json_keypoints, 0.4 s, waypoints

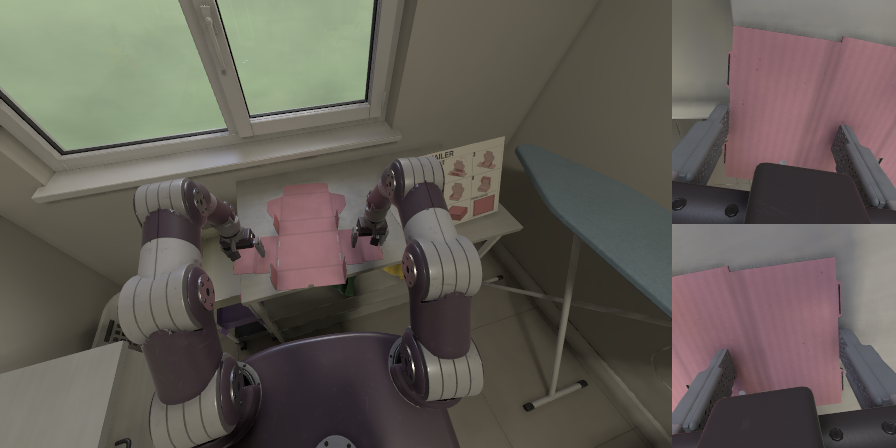R 494 -197 15, 1 5 -100, -2 -100 -5, 94. L 502 239 15, 0 -6 -100, -2 -100 6, 94. Base. Camera 18 -11 755, 61 -9 -78, -14 -99 0
{"right": {"points": [493.4, -203.8, 135.0, 495.3, -140.3, 18.3, 493.0, -254.1, 12.1]}, "left": {"points": [501.7, 246.0, 135.2, 500.2, 182.3, 18.6, 503.0, 296.0, 12.1]}, "base": [0.0, 0.0, 0.000]}

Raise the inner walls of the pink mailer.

{"right": {"points": [492.7, -201.6, 147.4, 494.0, -134.7, 32.6, 492.3, -248.3, 23.1]}, "left": {"points": [502.3, 243.4, 148.6, 500.5, 177.4, 33.4, 503.2, 291.0, 24.6]}, "base": [-0.1, -0.1, 0.000]}
